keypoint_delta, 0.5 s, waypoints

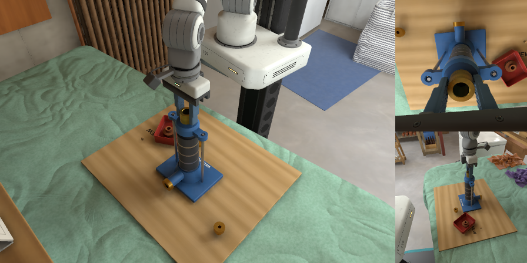R -26 488 543, 1 100 0, -72 0 70, 36. Camera 1538, 0 71 70, 100 0 0

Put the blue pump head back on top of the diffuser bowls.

R500516501475501525525500477
